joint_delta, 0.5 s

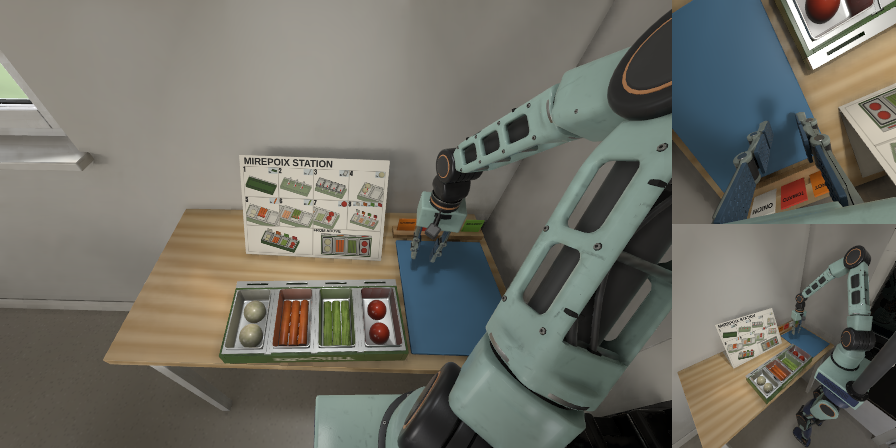R joints 43 33 35 116 -29 40 23, 447 -105 974, 0 1 -100, 23 97 1, 36. Torso joints 444. Base. Camera -1 134 1579, 67 -1 -74, -1 -100 0

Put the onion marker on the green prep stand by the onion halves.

R559584567395424575206500
